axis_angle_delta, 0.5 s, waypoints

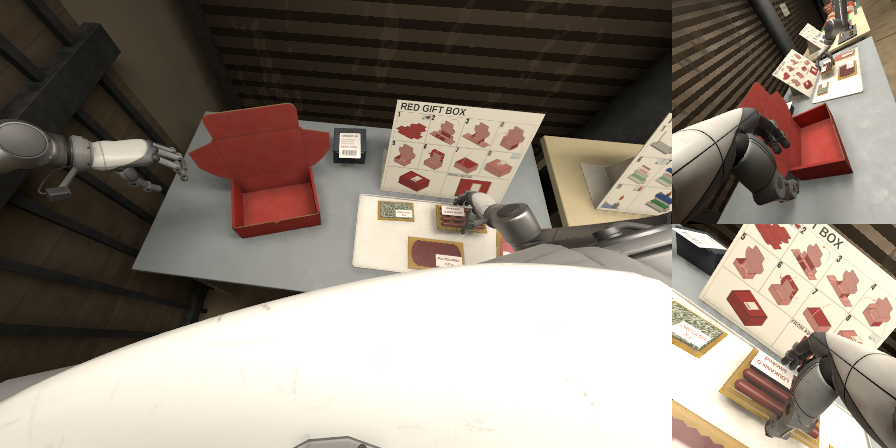R 374 -496 57, 4 3 -100, 95 -32 3, 85, tips 10 1 134, 25 102 136, 6 102 136, -11 102 132. L 553 291 280, 4 -13 -99, -31 94 -14, 49, tips 13 -18 134, 25 -84 135, 6 -84 135, -12 -84 131. Base. Head -14 65. Camera 112 -16 800, 41 -10 -91, -24 -97 0

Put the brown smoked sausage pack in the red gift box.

right position: 6.5 16.6 6.4; rotation: -0.03 0.02 1.00 3.3; gripper: 7.0; thumb: -0.2 1.9 0.0; index: -0.1 -1.0 0.1; middle: 0.0 -0.5 0.0; ring: 0.0 -0.3 0.0
left position: 0.0 0.1 0.0; rotation: -1.00 -0.08 -0.04 0.1; gripper: 5.0; thumb: 0.0 0.0 0.0; index: 0.0 0.0 0.0; middle: 0.0 0.0 0.0
base: 0.0 0.0 0.0
